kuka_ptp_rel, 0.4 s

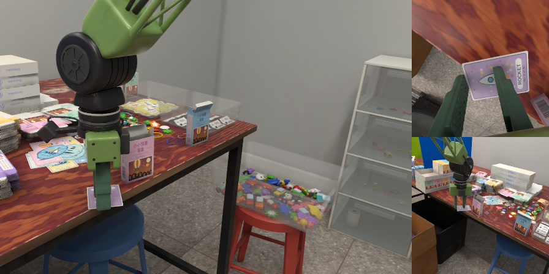R joints -8 59 80 1 42 -48, 1003 139 0, -1 1 -100, 82 -57 -1, 34. Torso joints 605. Camera 566 505 340, 51 -79 -35, -82 -56 7

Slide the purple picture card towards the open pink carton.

PTP_REL {A1 0.46, A2 -3.21, A3 6.29, A4 4.77, A5 -10.39, A6 -5.16}
GRIP(34.2)
